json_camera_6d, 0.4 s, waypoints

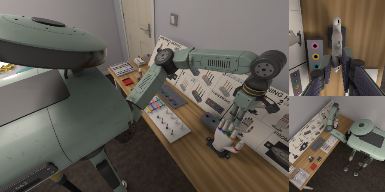R 372 92 570, 7 74 67, -87 37 -32, 16. Base. Camera 723, -7 -74 -67
{"arm": {"position": [0.372, 0.092, 0.570], "rotation": [0.489, 0.559, -0.669, -0.869, 0.373, -0.324], "gripper": 0.016}, "base": [0.000, 0.000, 0.000]}

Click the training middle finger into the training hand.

{"arm": {"position": [0.374, 0.105, 0.582], "rotation": [0.482, 0.562, -0.672, -0.874, 0.368, -0.318], "gripper": 0.009}, "base": [0.000, 0.000, 0.000]}
